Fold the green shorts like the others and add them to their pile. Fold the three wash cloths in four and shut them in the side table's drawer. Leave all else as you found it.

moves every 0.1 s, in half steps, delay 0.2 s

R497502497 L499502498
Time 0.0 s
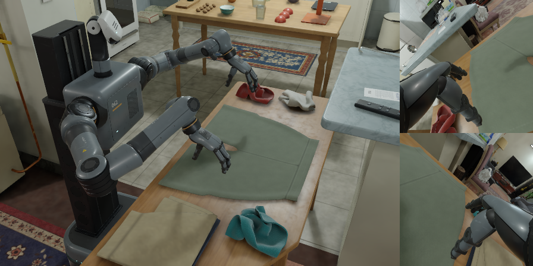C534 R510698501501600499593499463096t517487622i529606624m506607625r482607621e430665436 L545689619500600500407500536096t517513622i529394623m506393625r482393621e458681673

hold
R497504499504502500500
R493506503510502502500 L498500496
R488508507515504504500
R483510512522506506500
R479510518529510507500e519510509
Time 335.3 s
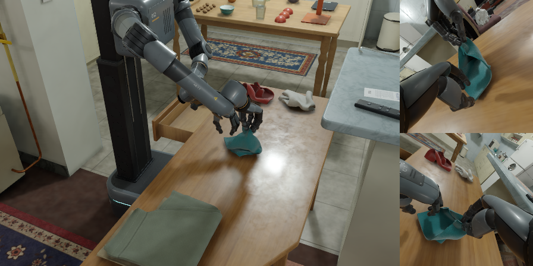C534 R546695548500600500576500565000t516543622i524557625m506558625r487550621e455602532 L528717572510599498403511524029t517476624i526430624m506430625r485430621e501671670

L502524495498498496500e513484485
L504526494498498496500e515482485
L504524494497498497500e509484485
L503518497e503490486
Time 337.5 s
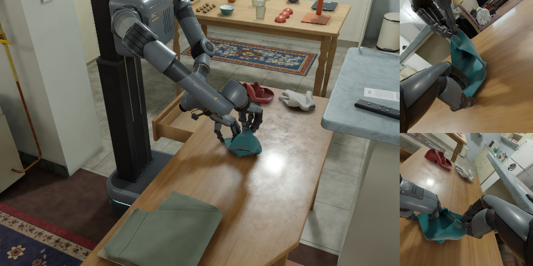C534 R546695548500600500576500565000t516543622i524557625m506558625r487550621e455602532 L530725569514599497403514522029t517476624i526430624m506430624r485430621e504667667

L503504501499500498500t501490498i500504499m500503499
L504504500t501480495i499510498m500505499r500505500
L504502500499500498500t503472490i499515495m500508497
L504502500498500496500t503474489i499516495m500509497r500502500
L505502502t502482492i499512496m500508498r500503500
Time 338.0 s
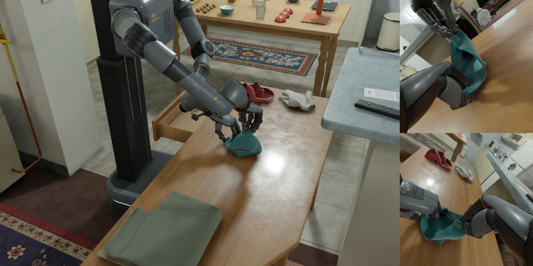C534 R546695548500600500576500565000t516543622i524557625m506558625r487550621e456602532 L530726569515599497404515522012t518463621i525436623m506433624r486435621e504667667

L505502502498500496500r500503500
L504502500499500494500t502484492i499513496m500507498r500503500
L504502500499500494500t502483492i499514496m500508498r500503500
L504502500498500495500t502482491i499514495r500503500
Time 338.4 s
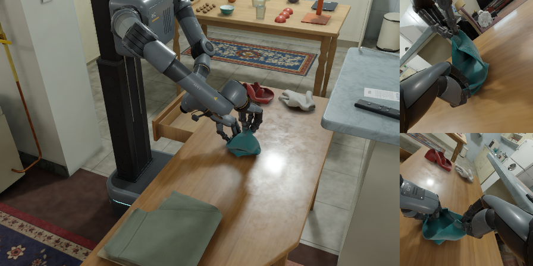C534 R546695548500600500576500565000t516543622i524557625m506558625r487550621e455602532 L531726569518598496404518522001t518456619i525440623m506437623r486438621e504667667

L505504502498500495500i499514495m500508498
L505504502499500492500t502480490i499515494m500509497r500502500
L503502503499500492500r500502500
L503502501
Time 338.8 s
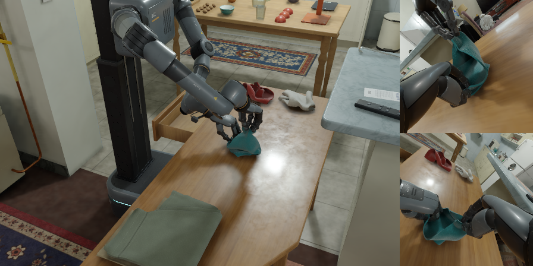C534 R546695548500600500576500565000t516543622i524557625m506558625r487550621e455602532 L532726569522597495405523521000t518456619i525440623m506439623r486441621e503667666

Li499516494
Lr500501500
L501504502t503479490m500509497
Lr500501500
hold
Li499517493m500510496r500501500
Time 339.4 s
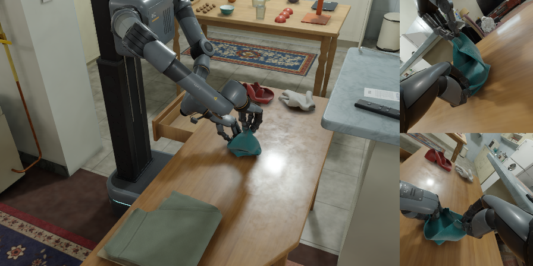C534 R546695548500600500576500565000t516543622i524557625m506558625r487550621e455602532 L533726569526597494406526521000t518456620i525441624m506439624r487443621e503667666

Lr500501500
Lt503478489
hold
L501496502501500502500
L500484504501502506500r500501500e513492501
L500474504502504510500e527486506
L499466507504506514500e535480504
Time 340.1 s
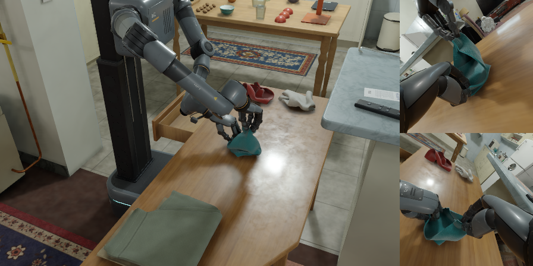C534 R546695548500600500576500565000t516543622i524557625m506558625r487550621e456602532 L532725569525597495406525522000t518456620i525441624m506439624r487444621e503667666

L498462505504506514500e535478504
L498466505503504512500e529480501
L498478505503502507500e517486499
L499490503502502504500
